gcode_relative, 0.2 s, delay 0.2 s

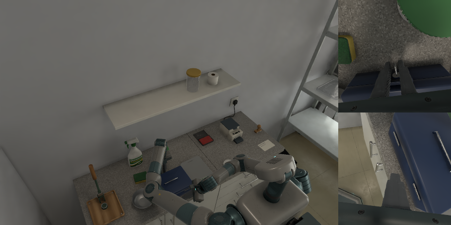R 454 165 52, 37 37 -85, 87 -45 18, 0. L 695 195 42, -15 4 -99, 0 -100 -4, 18. Camera -222 669 1500, 66 -37 -66, -49 -87 1

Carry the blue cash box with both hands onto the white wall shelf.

T1 G91 G1 X1.2 Y-0.1 Z-1.8
T2 G91 G1 X3.2 Y0.4 Z17.2 A-1.0 B0.1 C-1.0 S18.0
